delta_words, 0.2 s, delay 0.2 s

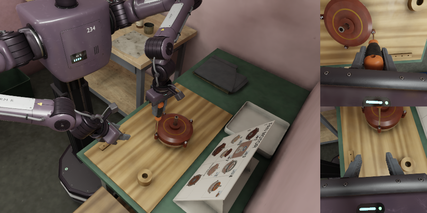R -88 713 539, 47 74 47, 70 1 -71, 52. L 51 689 640, 0 100 0, -76 0 -65, 33. Base. Camera 924, 6 72 69, 100 -8 0

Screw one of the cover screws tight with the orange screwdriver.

R right 0 L near 1 ccw 48 close 10 B500500500
